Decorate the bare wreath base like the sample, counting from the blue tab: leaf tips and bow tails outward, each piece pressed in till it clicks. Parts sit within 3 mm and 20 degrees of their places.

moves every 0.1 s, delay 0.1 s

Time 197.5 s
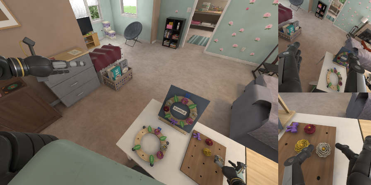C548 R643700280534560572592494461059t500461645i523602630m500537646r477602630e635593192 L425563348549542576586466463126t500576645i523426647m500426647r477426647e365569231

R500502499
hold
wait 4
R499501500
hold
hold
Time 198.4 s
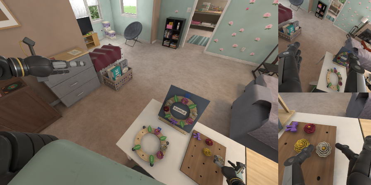C548 R643701280534560572592494461059t500461645i523602630m500537646r477602630e634594192 L425563348549542576586466463126t500576645i523426647m500426647r477426647e365569231

hold
R500508501500500499500
R499516502
R498517501
R499514500
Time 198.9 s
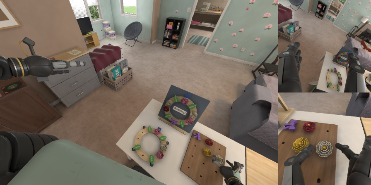C548 R642705281534560572592494461059t500461645i523602630m500537646r477602630e633597193 L425563348549542576586466463126t500576645i523426647m500426647r477426647e365569231

R500511500
R500507500
R499504499
R500502499
hold
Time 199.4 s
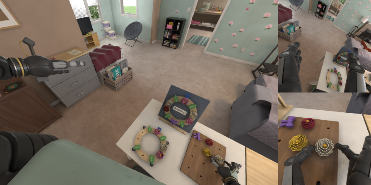C548 R642709281534560572592494461059t500461645i523602630m500537646r477602630e631601193 L425563348549542576586466463126t500576645i523426647m500426647r477426647e365569231

hold
Rt500503500m500497500
Rt500507500m500493500
Rt500510500m500490500
Rt500512500m500489500
Rt500504499m500494499
Rt500514496i500496503m500476493r500497503
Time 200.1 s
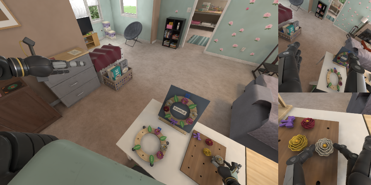C548 R642709281534560572592494461045t500468645i523602630m500531647r477602630e631601193 L425563348549542576586466463126t500576645i523426647m500426647r477426647e365569231

Rt500526490i500494505m500459481r500494505
Rt500532487i500494505m500453475r500494505
Ri500494505m500454476r500494505
Rt500533487i500494505m500452475r500494505
R500497499i500493505r500493505
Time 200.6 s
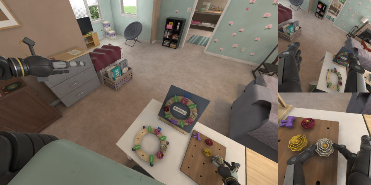C548 R642709281534560572592494461041t500470644i523596634m500529646r477597634e631601193 L425563348549542576586466463126t500576645i523426647m500426647r477426647e365569231

R500492499i500493504
R500485500
R499478500i500495503r500496502
R497475500i500493504r500496503
R492478502i500493504r500495503e510480500
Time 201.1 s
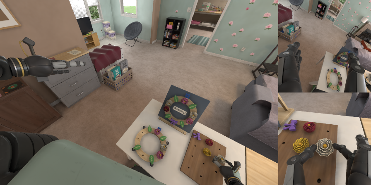C548 R642702281535560572592494461041t500470644i523587641m500529646r477589640e633596192 L425563348549542576586466463126t500576645i523426647m500426647r477426647e365569231

R482485507500499500500
R469493512500498500500r500500499
R457499515500497500500r500499500
R450500518500496500500i500499500r500498501
R446500520501496500500r500495502
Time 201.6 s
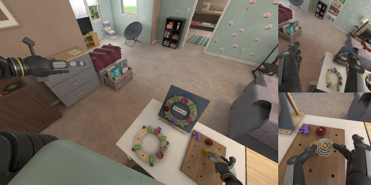C548 R629695286533560573593493464041t500470644i523580644m500529646r477584642e634595193 L425563348549542576586466463126t500576645i523426647m500426647r477426647e365568231

R445501520501496500500
R444501520500496500500i500498501e483530511
R445501520500496500500r500498501e481530514
R444501520501496500500e477531514
R444501520500496500500e474532514
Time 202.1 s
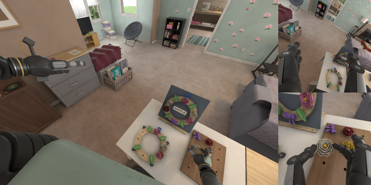C548 R599695297527560575595493471041t500470644i523578645m500529646r477579644e625611198 L425563348549542576586466463126t500576645i523426647m500426647r477426647e365568231

R446500520500496500500e472531515
R445500520500496500500e469530517
R445501519500496500500e466528518
R446501519500497501500e464526520
R446501520501497501500e463524521
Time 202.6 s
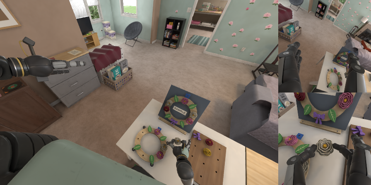C548 R569695308522560577597493478041t500470644i523577646m500529646r477578645e609628206 L425563348549542576586466463126t500576645i523426647m500426647r477426647e365568231

R445501520501496500500e461522522
R445501519500496500500e460519522
R446500519500496500500e460516522
R446500519500496500500e459513523
R446500520500496500500e458510523
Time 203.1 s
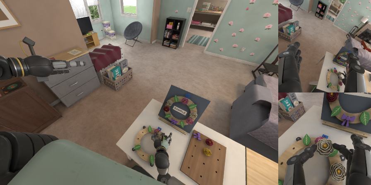C548 R539695318516560578599494485041t500470644i523577646m500529646r477578645e587639218 L425563348549542576586466463126t500576645i523426647m500426647r477426647e365568231

R449501518500496501500e460506521
R453501516500496501500e463503520
R464504512e470501516
R478509508500498500500
R488514504
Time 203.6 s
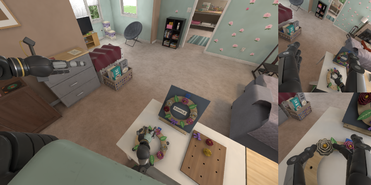C548 R513696328511560579599494491041t500470644i523577646m500529646r477578645e567643228 L425563348549542576586466463126t500576645i523426647m500426647r477426647e366568231

R496517500
R500516498
R501513499
R501508500
R500504499
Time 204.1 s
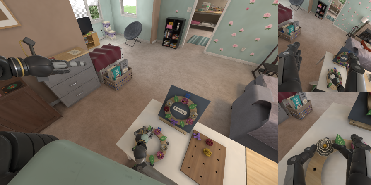C548 R510703329510560579599494492041t500470644i523577646m500529646r477578645e562643229 L426563348549542576586466463126t500576645i523426647m500426647r477426647e365568231

hold
hold
R501501499
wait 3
R500503499
R500506499
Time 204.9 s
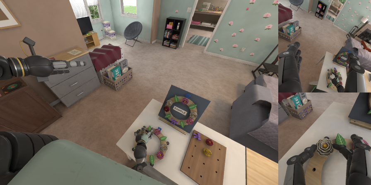C548 R510704329510560579599494492041t500470644i523577646m500529646r477578645e562643229 L425563348549542576586466463126t500576645i523426647m500426647r477426647e365568231

R500508499
R501508499
R501507499
R501506499
hold
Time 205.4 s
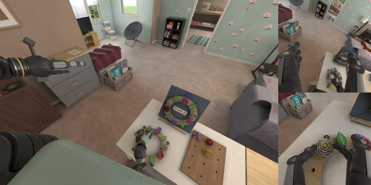C548 R510707329510560579599494492041t500470644i523577646m500529646r477578645e561643229 L425563348549542576586466463126t500576645i523426647m500426647r477426647e366568231

hold
hold
hold
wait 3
R501506499
R501511499e498500504
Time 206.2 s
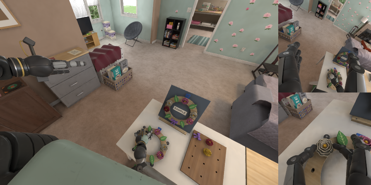C548 R510708329510560579599494492041t500470644i523577646m500529646r477578645e561643229 L425563348549542576586466463126t500576645i523426647m500426647r477426647e366568231

R501514499
R501515499
R502516498
R502515499
R502511499
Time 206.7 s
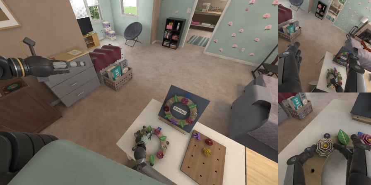C548 R510711330510558580599495491041t500471644i523577646m500529646r477578645e559643231 L425563348549542577586466463126t500576645i523426647m500426647r477426647e366569232

R502505498
R502500498
R502497499
R502496499
hold
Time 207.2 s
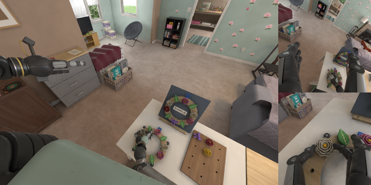C548 R510710329510560579599494492041t500470644i523577646m500529646r477578645e560643229 L425563348549542576586466463126t500576645i523426647m500426647r477426647e366568231

hold
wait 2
R500501499t500525491m500462484
R500502499t500509498m500486497
R501503499t500499500m500500501
Rm500501500
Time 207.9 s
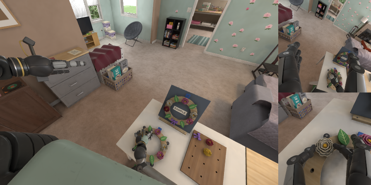C548 R510710329510560579599494492042t500470644i523577646m500530646r477578645e560643229 L426563348549542576586466463126t500576645i523426647m500426647r477426647e365568231

hold
Rt500500499m500500499
Rt500498500m500502500
Rt500497500m500503500
R500500499t500499500m500502500
R500495499t500496500i500507496m500504500r500507497
R500488499t500496501i500514492m500504500r500514492e506500502
